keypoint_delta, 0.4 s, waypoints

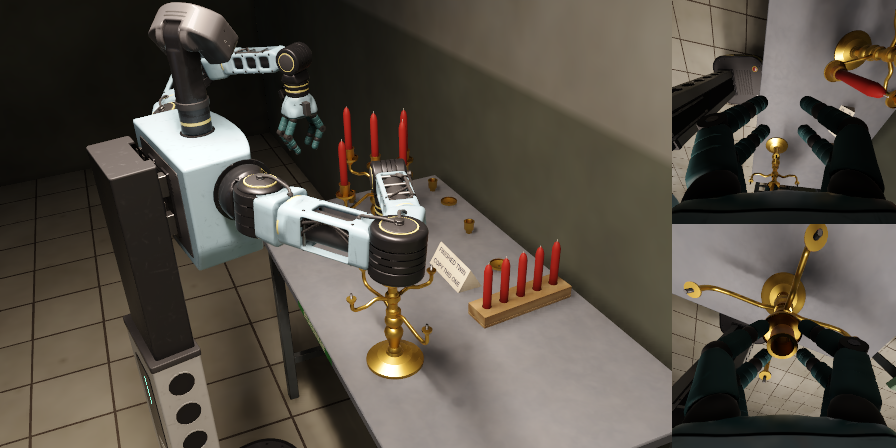R 62 819 1224, 0 100 0, 72 0 -69, 29, tips 19 -22 131, 19 22 131, -19 22 131, -19 -22 131. L -133 688 1622, 0 100 0, 85 0 52, 32, tips 18 24 131, 19 -25 131, -19 -24 131, -19 24 131. Base. Camera 1828, -3 50 87, 100 7 0

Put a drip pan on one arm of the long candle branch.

R504446499504500497498500503t500500500i500500500m500500500r500500500 L482581579494501531506501470t500509500i500491500m500491500r500509500 B500500500
